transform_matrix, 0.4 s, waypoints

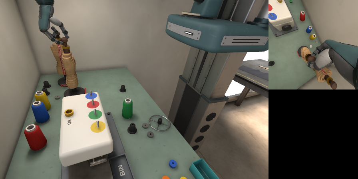R 587 -196 310, -53 -28 -80, 71 37 -60, 11, tips 15 28 124, 15 65 125, 7 44 64. Base. Camera 465 510 478, -27 -79 -54, -96 28 7
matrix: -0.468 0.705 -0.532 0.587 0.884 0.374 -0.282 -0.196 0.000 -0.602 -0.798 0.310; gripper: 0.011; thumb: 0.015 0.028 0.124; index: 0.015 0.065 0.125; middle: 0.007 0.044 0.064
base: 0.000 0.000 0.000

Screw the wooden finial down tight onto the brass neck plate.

matrix: 0.414 0.725 -0.550 0.586 0.910 -0.329 0.251 -0.200 0.001 -0.605 -0.797 0.310; gripper: 0.000; thumb: 0.016 0.037 0.122; index: 0.017 0.055 0.122; middle: 0.007 0.044 0.063
